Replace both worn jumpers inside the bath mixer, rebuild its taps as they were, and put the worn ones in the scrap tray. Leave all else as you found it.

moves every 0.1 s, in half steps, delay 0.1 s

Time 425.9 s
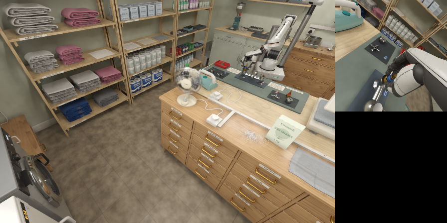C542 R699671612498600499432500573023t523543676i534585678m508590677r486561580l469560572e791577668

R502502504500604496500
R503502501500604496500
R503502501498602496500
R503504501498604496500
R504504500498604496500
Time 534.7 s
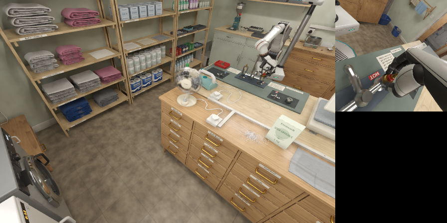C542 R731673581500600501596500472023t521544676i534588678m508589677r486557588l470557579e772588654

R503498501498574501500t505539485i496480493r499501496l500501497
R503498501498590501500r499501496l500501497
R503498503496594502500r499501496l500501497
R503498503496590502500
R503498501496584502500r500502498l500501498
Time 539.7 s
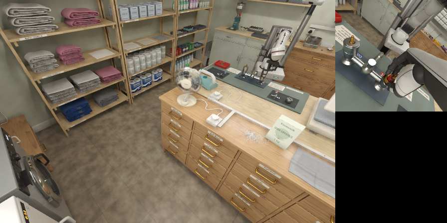C542 R730673581499600501560500580022t514545675i535585677m508591678r485561580l469559573e773598636

Rt518536487i496485494m500481492
R503498501500502500500t511517496i498493498m500491497
R501498502500498500500t499500500i500501500m499500500
R501498502500492500500t500499500m499501500
R503498501500484500500t500499500i500502500m500502500
R503498501500472500500t501499500i500502500m500502500
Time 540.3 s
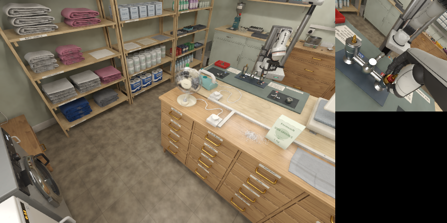C542 R730673581499600501555500583026t513542676i535587677m508592678r485561580l469559573e774598636

R501496502498454501500t501497500i500504500m500504500
R501496502498438501500t504490500i500512500m500509500r500499502l501497504
R503496501501434502500t507484500i499516500m501514500r500497509l500498504
R501494502501438502500i499516500m501513500r500498506l501497508
R501484502501456502500t504492501m501507500r500499504l501499505
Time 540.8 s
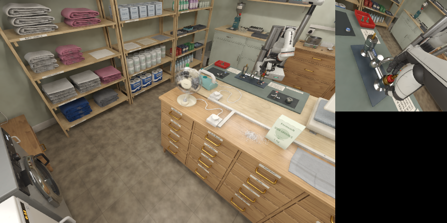C542 R731673581499600500509500600052t519530676i534601677m508604678r486558585l469557576e781594637

R501472502501472502500m500501500r500500503
R499458503501472502500m500499500l501500502
R499442503501466502500r500500503l501500502
R502430504500464500500r500500503l500500502
R502430499500464500500r500500503l500500503
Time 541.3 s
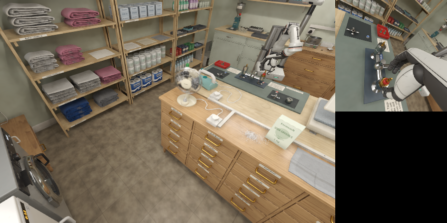C542 R731662581499600499475500597062t521525677i534608677m509608678r486558590l470556582e787588643

R507444486501462502500r500500503
R513464469501462502500r500499502
R522490448500462500500r500499502
R527510433500464500500
R531526423498464501500
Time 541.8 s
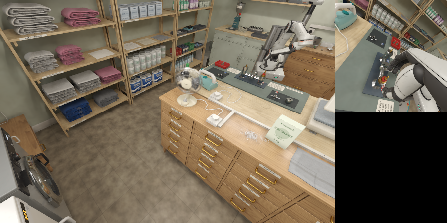C542 R734652572500600500442500582062t521525677i534608677m509608678r486557594l469556585e792585646

R532532420498462501500
R532534418498462501500i500500501
R532536420496464502500
R532538418496462500500
R531538421496462500500
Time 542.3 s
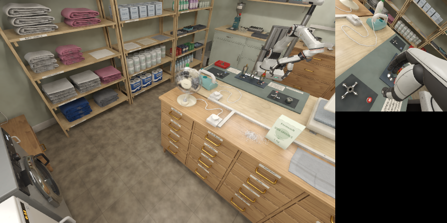C542 R743662549499600501417499556062t521525677i534608678m509608678r486557594l469556585e796590636

R531540421496464500500
R532540420496462500500
R531538421496462500500
R531538421496462500500
R529538422496464500500
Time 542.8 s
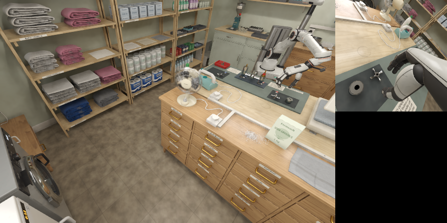C542 R751673527500600500403500523062t521525677i534608678m509608678r486557594l469556585e799597627

R529538423496462500500
R524532436496462500500
R520524449496464500500
R514516464496474500500
R508510477496482500500
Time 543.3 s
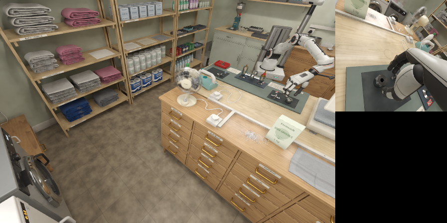C542 R758682509500600501401500489062t521525677i534608678m509608678r486557594l469556585e801604620

R503504490
R499500498497498499500
hold
hold
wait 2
R497498503
